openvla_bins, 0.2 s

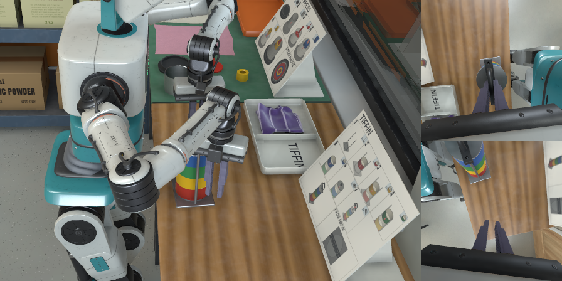R 10 121 1499, -6 79 61, 97 20 -16, 18. L -40 -24 1679, -7 79 60, -98 5 -18, 11. Base. Camera 1222, 7 -79 -61

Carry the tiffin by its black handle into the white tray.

128 128 128 128 128 128 36 129 117 120 128 128 128 1 128 128 128
